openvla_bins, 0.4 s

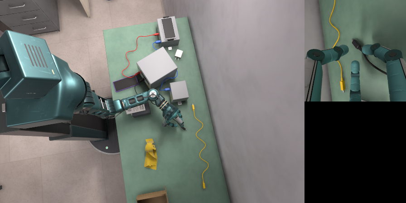R 163 130 1198, 54 62 57, -50 -31 81, 31, tips 0 -24 153, 21 12 152, -21 12 153. Base. Camera 1253, 0 -19 -98

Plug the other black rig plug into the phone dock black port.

133 132 130 128 126 127 52 128 129 128 127 127 128 129 127 128 128 128 128
